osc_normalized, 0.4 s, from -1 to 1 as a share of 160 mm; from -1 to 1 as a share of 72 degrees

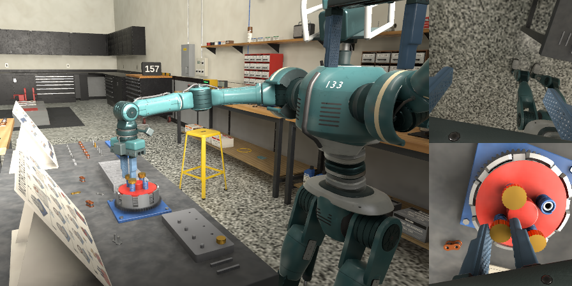R 600 -321 992, 0 0 -100, -53 85 0, 24. L 434 408 1361, 0 0 -100, 0 -100 0, 110. Base. Camera 836 738 1355, -45 -86 -23, -89 46 1

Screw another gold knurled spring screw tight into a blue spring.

[0.000, 0.002, -0.001, 0.001, 0.003, -0.004, 0.30, 0.000, 0.000, 0.000, 0.000, 0.000, 0.000, -1.00, 0.000, 0.000, 0.000]
